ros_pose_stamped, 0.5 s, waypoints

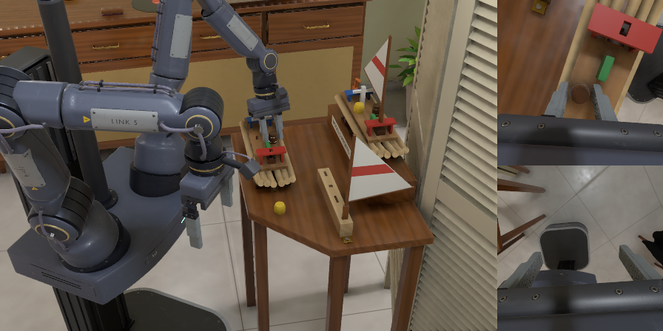R 407 -180 303, 0 0 -100, 0 -100 0, 110. L 278 410 88, 20 -18 -96, -67 -74 0, 34. Base. Camera 812 -841 990, -36 72 -59, 91 41 -4
right_pose: {position: {x: 0.4074, y: -0.1801, z: 0.3033}, orientation: {x: 1.000, y: 0.000, z: -0.001, w: 0.000}}
right_gripper: {position: 0.1100}
left_pose: {position: {x: 0.2779, y: 0.4098, z: 0.0878}, orientation: {x: 0.924, y: -0.357, z: 0.127, w: 0.048}}
left_gripper: {position: 0.0336}
base: {forward: 0.0000, left: 0.0000, turn_left: 0.000}

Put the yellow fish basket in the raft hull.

right_pose: {position: {x: 0.4068, y: -0.1803, z: 0.3035}, orientation: {x: 1.000, y: 0.000, z: 0.000, w: 0.000}}
left_pose: {position: {x: 0.2997, y: 0.3679, z: 0.1650}, orientation: {x: 0.925, y: -0.370, z: 0.083, w: 0.034}}
left_gripper: {position: 0.0376}
base: {forward: 0.0000, left: 0.0001, turn_left: 0.000}
